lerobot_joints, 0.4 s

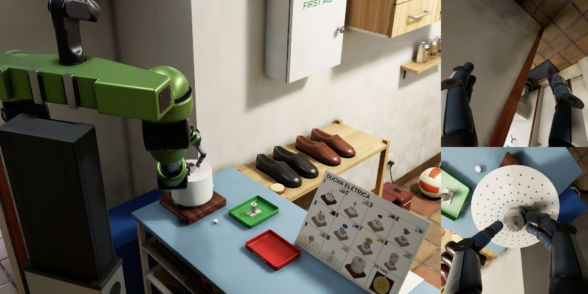R joints -25 33 75 -42 -111 -92, 619 -44 1065, 0 0 -100, -22 98 0, 38, tips 0 -28 146, 12 27 147, -12 27 147. L joints 41 36 77 -30 -114 -46, 532 686 1112, 33 34 -88, -94 6 -33, 126, tips 0 75 145, 12 -74 147, -12 -74 147. Torso joints 772. Base. Camera -994 -765 2129, 82 30 -49, 34 -94 -2
{"right_j1.pos": -25.1, "right_j2.pos": 33.2, "right_j3.pos": 74.6, "right_j4.pos": -42.4, "right_j5.pos": -111.4, "right_j6.pos": -92.5, "right_grip.pos": 30, "right_thumb_x.pos": 0.0, "right_thumb_y.pos": -28.1, "right_thumb_z.pos": 145.5, "right_index_x.pos": 11.5, "right_index_y.pos": 26.9, "right_index_z.pos": 146.6, "right_middle_x.pos": -11.5, "right_middle_y.pos": 26.9, "right_middle_z.pos": 146.8, "left_j1.pos": 41.0, "left_j2.pos": 36.4, "left_j3.pos": 76.8, "left_j4.pos": -30.0, "left_j5.pos": -113.9, "left_j6.pos": -46.1, "left_grip.pos": 100, "left_thumb_x.pos": 0.0, "left_thumb_y.pos": 75.2, "left_thumb_z.pos": 145.4, "left_index_x.pos": 11.5, "left_index_y.pos": -74.1, "left_index_z.pos": 146.5, "left_middle_x.pos": -11.5, "left_middle_y.pos": -74.1, "left_middle_z.pos": 146.5, "t1.pos": 771.5, "forward.pos": 0.0, "left.pos": 0.0, "turn_left.pos": 0.0}

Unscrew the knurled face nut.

{"right_j1.pos": -25.1, "right_j2.pos": 33.2, "right_j3.pos": 74.6, "right_j4.pos": -42.4, "right_j5.pos": -111.2, "right_j6.pos": -92.4, "right_grip.pos": 22, "right_thumb_x.pos": 0.0, "right_thumb_y.pos": -23.6, "right_thumb_z.pos": 145.5, "right_index_x.pos": 11.5, "right_index_y.pos": 22.4, "right_index_z.pos": 146.6, "right_middle_x.pos": -11.5, "right_middle_y.pos": 21.9, "right_middle_z.pos": 146.8, "left_j1.pos": 41.0, "left_j2.pos": 36.4, "left_j3.pos": 76.7, "left_j4.pos": -30.0, "left_j5.pos": -113.9, "left_j6.pos": -46.1, "left_grip.pos": 100, "left_thumb_x.pos": 0.0, "left_thumb_y.pos": 75.2, "left_thumb_z.pos": 145.4, "left_index_x.pos": 11.5, "left_index_y.pos": -74.1, "left_index_z.pos": 146.5, "left_middle_x.pos": -11.5, "left_middle_y.pos": -74.1, "left_middle_z.pos": 146.5, "t1.pos": 771.5, "forward.pos": 0.0, "left.pos": 0.0, "turn_left.pos": 0.0}
